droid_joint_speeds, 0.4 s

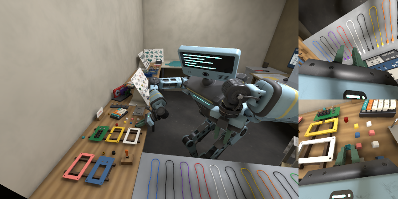R joints 132 19 -112 105 -145 94 117, 634 -121 16, 78 -35 -52, -40 -92 0, 17. L joints 19 121 41 104 125 -100 53, 433 383 252, -1 0 -100, -34 94 0, 26. Torso joints 241. Base. Camera 855 658 645, -33 -82 -46, -93 38 -1

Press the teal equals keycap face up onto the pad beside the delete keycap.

[0.09, 0.15, 0.07, 0.13, 0.08, -0.18, -0.20, 1.00, 0.00, 0.00, 0.00, 0.00, 0.00, 0.00, 0.00, 0.77, 0.000, 0.000, 0.000, 0.000]
